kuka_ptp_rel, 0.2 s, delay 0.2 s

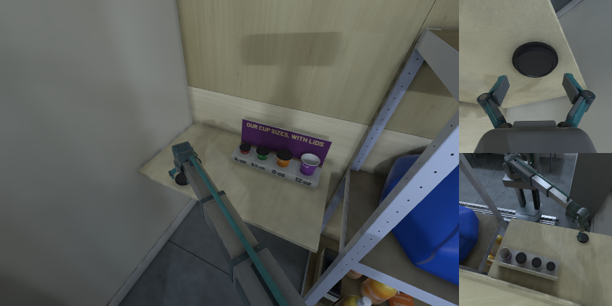R joints -56 88 173 173 0 -66 0, 557 737 43, 22 32 -92, -82 57 0, 96. Torso joints 604. Camera 31 208 783, 68 34 -65, 45 -89 0

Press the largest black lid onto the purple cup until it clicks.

PTP_REL {A1 -0.02, A2 -0.24, A3 0.6, A4 0.6, A5 -0.01, A6 0.25, A7 0.02}
GRIP(96.0)
